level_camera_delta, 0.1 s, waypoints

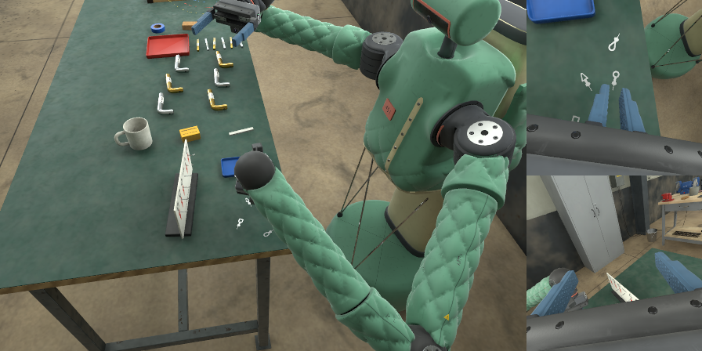R -115 435 872, -51 14 -85, -86 1 51, 110. L 1 777 645, 10 91 41, 97 0 -22, 16. Camera 829, 0 73 68, 100 0 0

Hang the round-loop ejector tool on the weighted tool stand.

R500500500500500500500 L504510510500500500500
